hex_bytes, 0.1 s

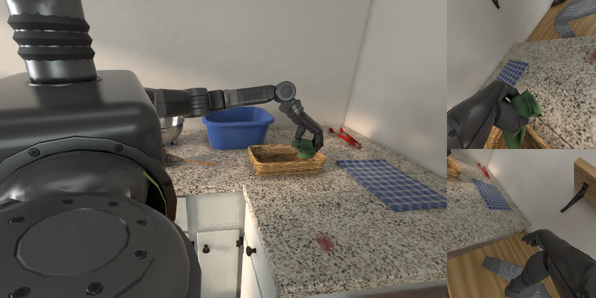R 423 279 201, 13 98 11, 76 -17 62, 96, tips 15 -12 123, 21 106 124, 4 106 125, -13 107 122, -28 104 102. L 298 338 743, 0 100 0, -93 0 36, 17, tips 15 -30 124, 21 -62 126, 4 -64 125, -12 -58 122, -28 -60 109. Base. Camera 471, 0 41 91, 100 -1 0

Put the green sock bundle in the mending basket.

80080080080080080000080080080080080080080080080080080080080080080070982781280C81772ED31800800800800800800800800800800800800800800800800800800
